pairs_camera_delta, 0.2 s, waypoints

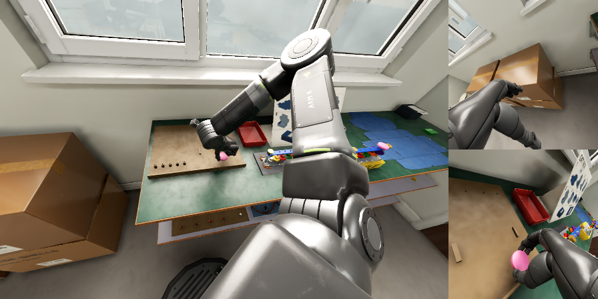R -5 27 669, -11 68 73, 69 -48 55, 36, tips 15 21 124, 24 72 125, 6 72 125, -10 40 59, -21 40 54. L -476 167 203, -10 68 73, 71 56 -42, 96, tips 15 12 123, 21 -106 124, 4 -106 125, -13 -107 122, -28 -104 102. Base. Head -46 41. Camera 558, 11 -68 -73

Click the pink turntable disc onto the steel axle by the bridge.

R: position x=+31 y=-28 z=-25 rotation rx=+0.5 ry=-3.3 rz=-3.7 grip=-15 thumb thumb_x=+2 thumb_y=+26 thumb_z=-7 index index_x=-1 index_y=-11 index_z=-2 middle middle_x=+0 middle_y=-13 middle_z=-5 ring ring_x=+0 ring_y=+1 ring_z=-2 little little_x=+0 little_y=+0 little_z=-1 | L: position x=+0 y=+0 z=-1 rotation rx=+0.0 ry=-0.1 rz=+0.1 | base forward=+0 left=+0 turn_left=+0.0
